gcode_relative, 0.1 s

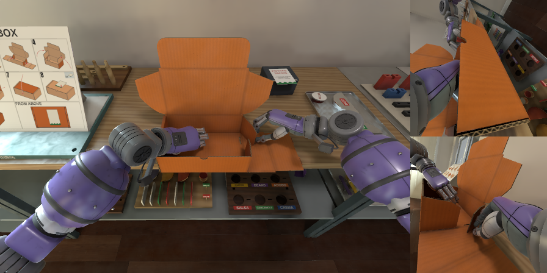R 558 -161 869, 9 55 -83, 63 61 47, 3, tips 15 38 125, 21 56 125, 4 56 125, -12 56 122. L 535 57 855, 60 8 -80, -22 97 -6, 77, tips 9 0 124, 18 -92 125, 4 -93 125, -12 -94 122. Base. Head 0 48. Camera 167 0 1300, 67 0 -74, 0 -100 0

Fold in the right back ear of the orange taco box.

T1 G91 G1 X-5.0 Y7.4 Z-1.2 A0.0 B-5.6 C4.7 S3.2
T2 G91 G1 X0.0 Y0.0 Z0.0 A0.0 B0.0 C0.0 S75.2
